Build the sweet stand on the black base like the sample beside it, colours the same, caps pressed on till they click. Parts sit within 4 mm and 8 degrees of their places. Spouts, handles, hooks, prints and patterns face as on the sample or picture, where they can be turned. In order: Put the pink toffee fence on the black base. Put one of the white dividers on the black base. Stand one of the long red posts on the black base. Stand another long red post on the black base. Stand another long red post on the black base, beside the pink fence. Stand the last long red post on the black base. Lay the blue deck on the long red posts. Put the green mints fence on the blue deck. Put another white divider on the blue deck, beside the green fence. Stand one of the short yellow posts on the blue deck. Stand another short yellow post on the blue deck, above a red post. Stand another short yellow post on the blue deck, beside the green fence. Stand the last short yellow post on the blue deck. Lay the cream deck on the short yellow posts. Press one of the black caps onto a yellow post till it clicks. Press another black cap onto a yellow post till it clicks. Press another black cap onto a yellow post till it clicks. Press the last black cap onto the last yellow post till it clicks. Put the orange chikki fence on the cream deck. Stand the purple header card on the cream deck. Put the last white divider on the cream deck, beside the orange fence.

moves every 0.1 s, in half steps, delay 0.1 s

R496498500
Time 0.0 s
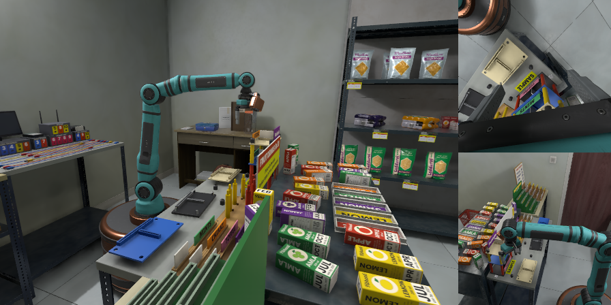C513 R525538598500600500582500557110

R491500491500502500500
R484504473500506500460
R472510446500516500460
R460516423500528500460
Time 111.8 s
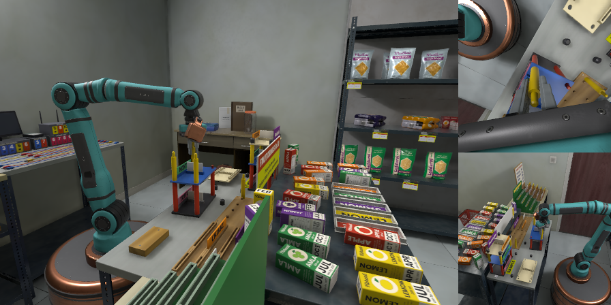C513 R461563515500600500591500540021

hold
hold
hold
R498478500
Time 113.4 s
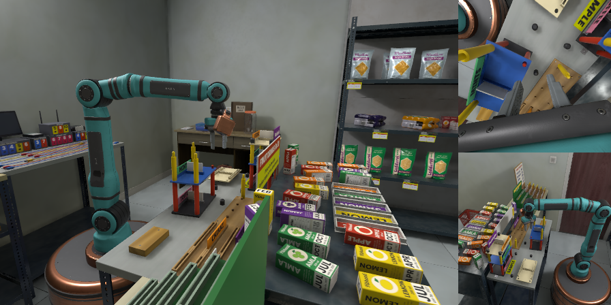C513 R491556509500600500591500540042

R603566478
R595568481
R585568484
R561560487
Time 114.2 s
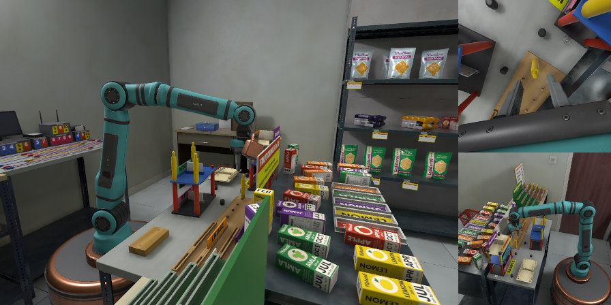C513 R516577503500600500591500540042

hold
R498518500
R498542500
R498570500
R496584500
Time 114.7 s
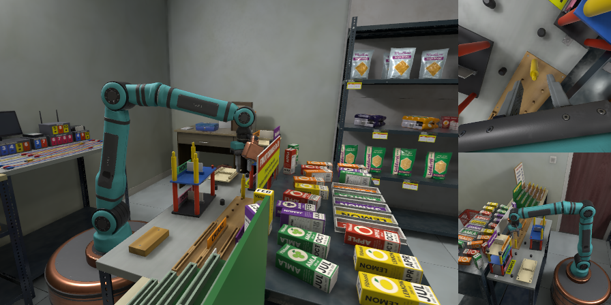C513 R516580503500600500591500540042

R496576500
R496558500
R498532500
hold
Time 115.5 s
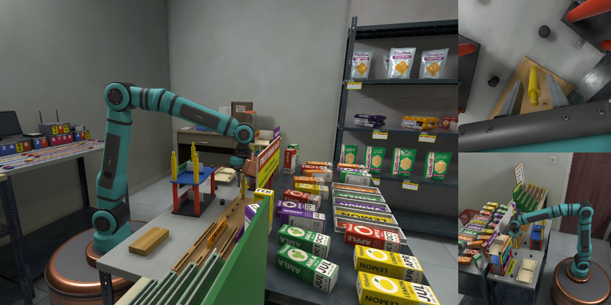C513 R516595503500600500591500540029

R498496500
hold
hold
R498480500
R496460500
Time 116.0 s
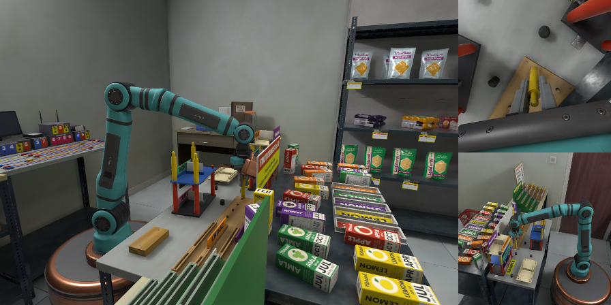C513 R516595503500600500591500540017

R490434501500496500500
R482418503500490500500
R464408507500484500500
R445404510500478500500
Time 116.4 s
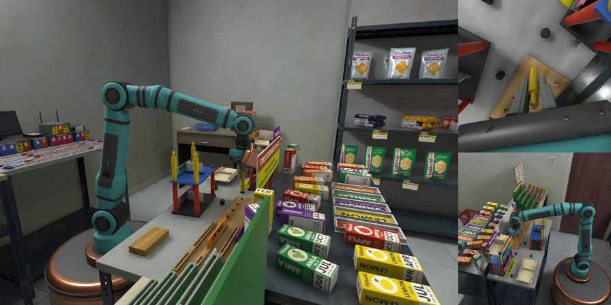C513 R515584504500600500590500544017

R425404514500476500500
R415408514500476500500
R411414515500476500500
R407420515500478500500
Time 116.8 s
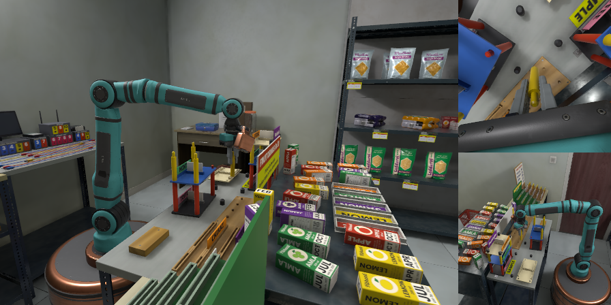C513 R502568506500600500583500556017

R407428515
R411438515500492502500
R429462511
R449486510
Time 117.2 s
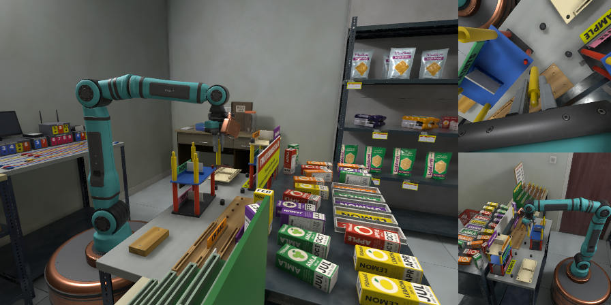C513 R487556509500600500578500563017

R472500506
R486500503
hold
hold
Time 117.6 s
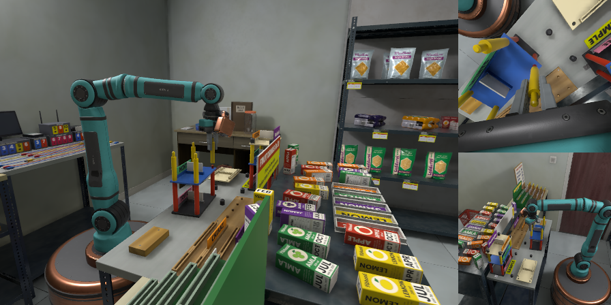C513 R482556509499600500578500563017

R498504500
R496512500500500498500
R496518500
R496520500
R498524500
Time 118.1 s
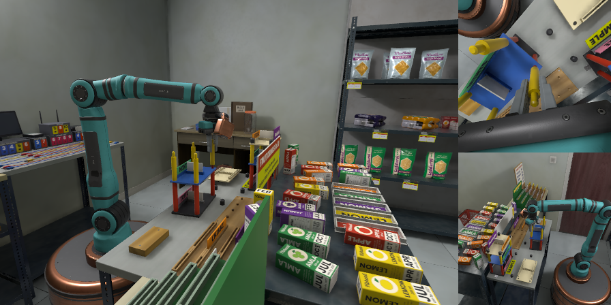C513 R482558509500600500578500563017

R498528500
R498530500
R500534500
R500528500
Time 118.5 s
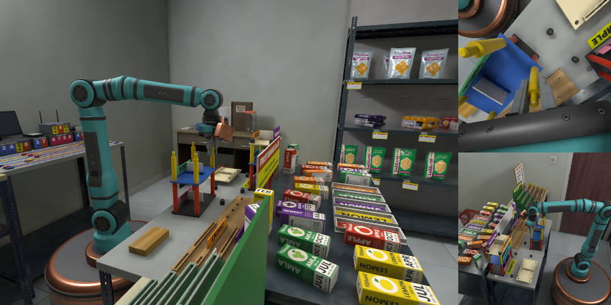C513 R482562509500600500578500563017

hold
hold
hold
hold
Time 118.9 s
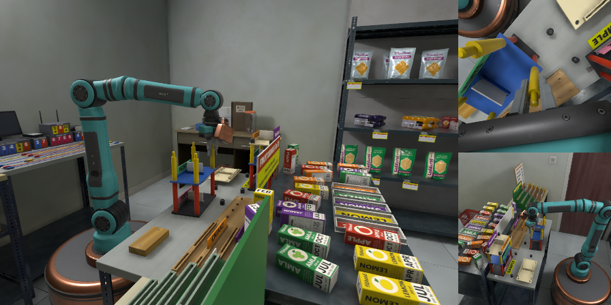C513 R482563509500600500578500563017

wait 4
R498510500
R498500500500500500517
R498496500
hold
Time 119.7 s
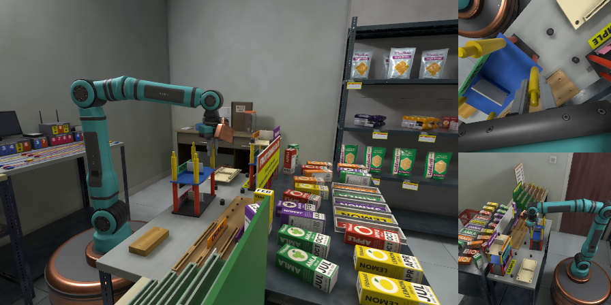C513 R482563509500600500578500563034

hold
R496496502
hold
hold
R496474500
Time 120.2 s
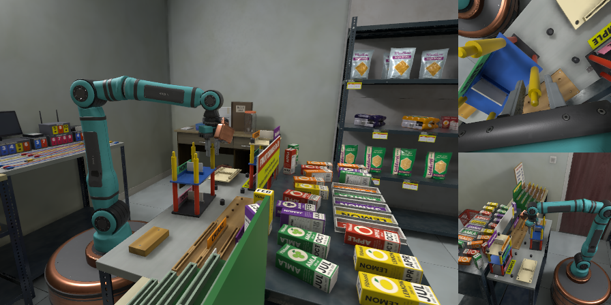C513 R482563509500600500578500563034

R496448500
R496412502
R493398509
R475430538500492500500
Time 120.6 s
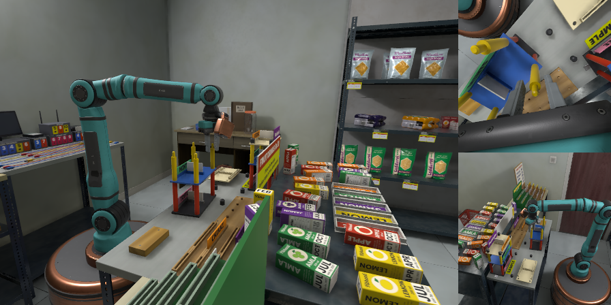C513 R482555509500600500578500563034

R457482569500484500500
R463534595500478500500
R482562606500476500500
R508578608500476500500
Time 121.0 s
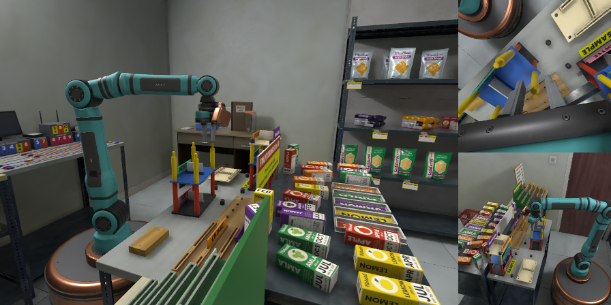C513 R477549519500600500573500568034

R522582609500476500503
R532582606502476500500
R538582605502476500500
R542582603502476500500
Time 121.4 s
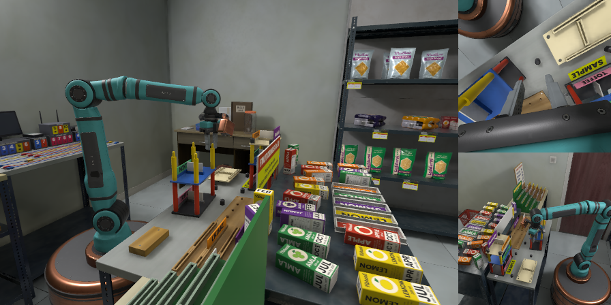C513 R480563538500600499562501578037

R544582603502476500500
R546582601502476500500
R545584599502476500500
R543584593502476498500
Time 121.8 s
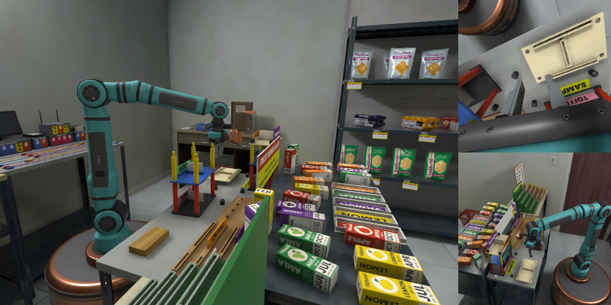C513 R488577555500600500550501587037

R538584585502478498500
R527574564502484498500
R517560541500490500500
R507534519
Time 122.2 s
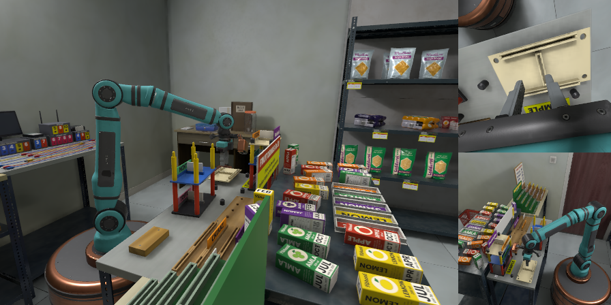C513 R495592570500600500538500592037

R503514508
hold
hold
R498514500
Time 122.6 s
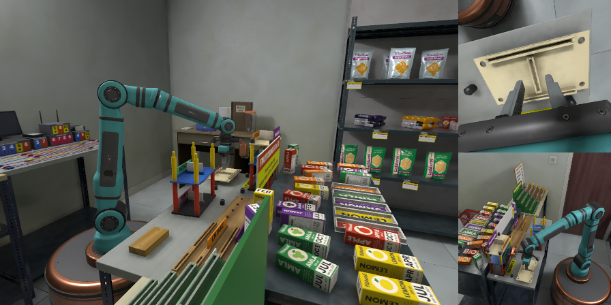C513 R497597572500600500536500593037

R498530500
R498540502
R496536500
R496522500
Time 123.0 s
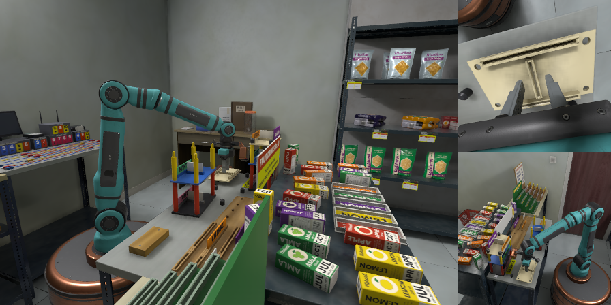C513 R497602572500600500537500593037

hold
hold
R498498502500500498463
hold
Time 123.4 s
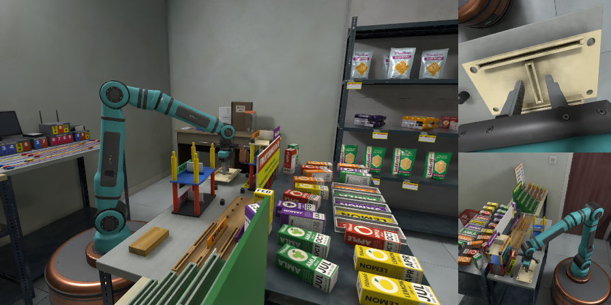C513 R496604572500600500537500593037

hold
hold
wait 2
R498478500
R498454500
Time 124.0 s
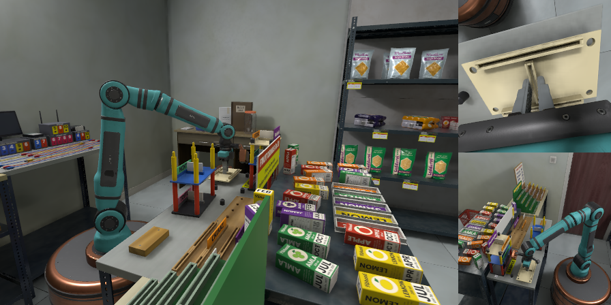C513 R497604573500600500536500593012

R498422500500498500500
R498398500
R498380500
R498370500500498500500
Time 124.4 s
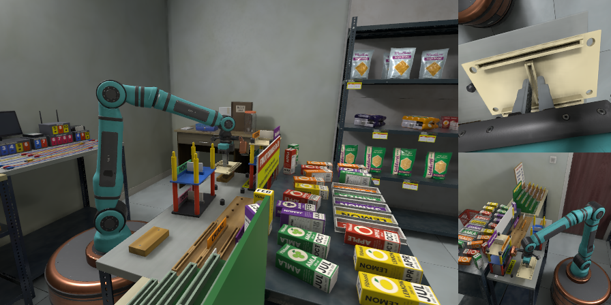C513 R497591573500600500536500593012

R498366500
R498364500500496500500
R498362498
R495364492
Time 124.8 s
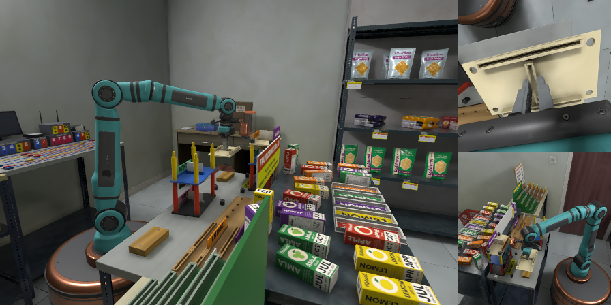C513 R497568572500600500534500594012

R488368477500498500500
R481378457
R471398430500496500500
R463424406
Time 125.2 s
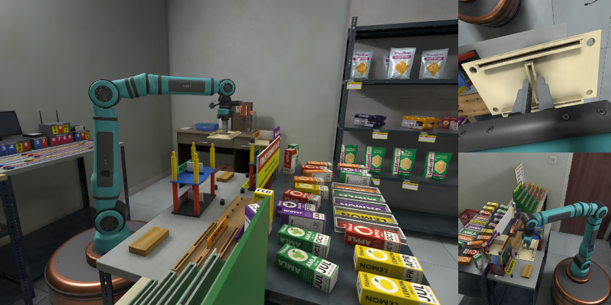C513 R495546568500600500533500594012

R456454389
R453476381500498500500
R451490377
R451496375498496500500
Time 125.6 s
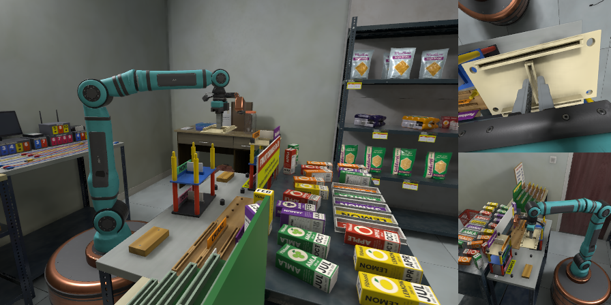C513 R488539549500600501532499595012

R450498373
R450500373498496498500
R450500373
R450500373
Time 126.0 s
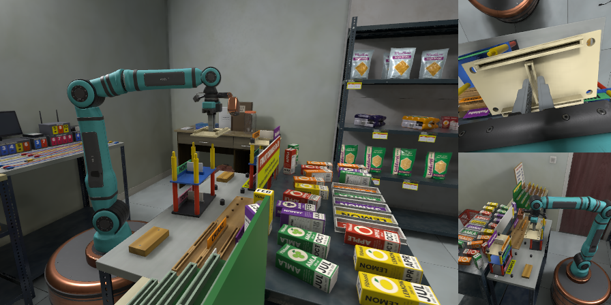C513 R479539527500600501530499596012

R450500373498498500500
R453502375498496500500
R453506379
R456514389
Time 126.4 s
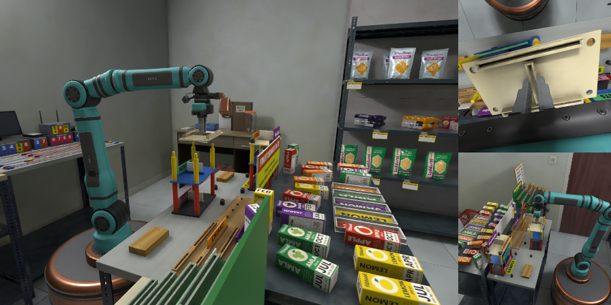C513 R471539505501600501528499596012

R466522414498498500500
R476528442
R488520471
hold
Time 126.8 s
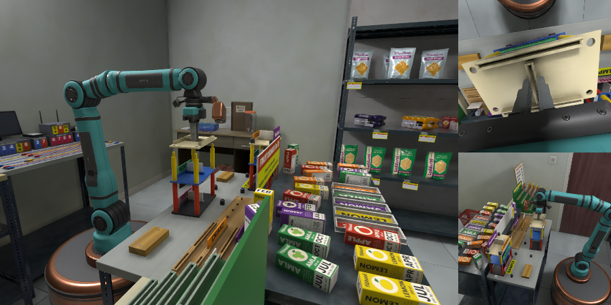C513 R465543491501600500527500596012

R498500498500500500500
R498498500
hold
hold
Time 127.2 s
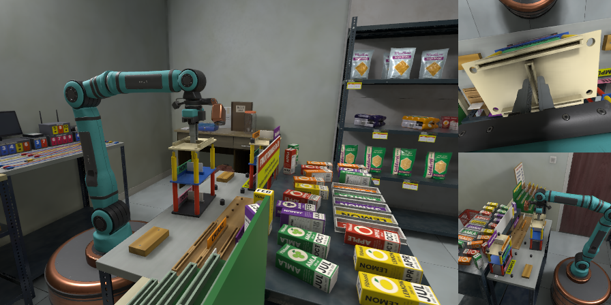C513 R465544490501600500527500596012

hold
R498504502
R498514502
R498520502
R498524500
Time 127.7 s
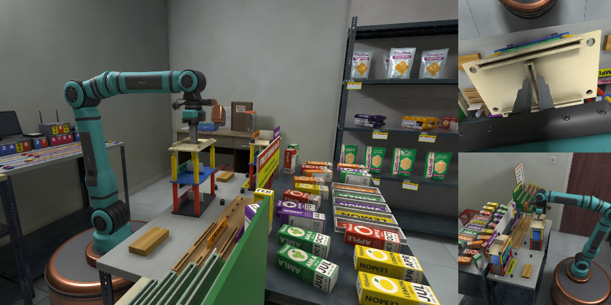C513 R465546490500600500527500596012

R498526500
R496530500
R498520500
hold
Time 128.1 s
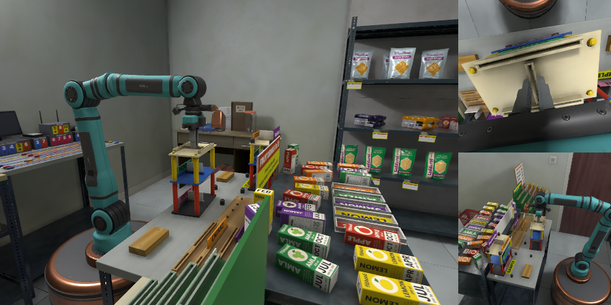C513 R465551490500600500527500596012

hold
R498498502
hold
R498500502500500500517
hold
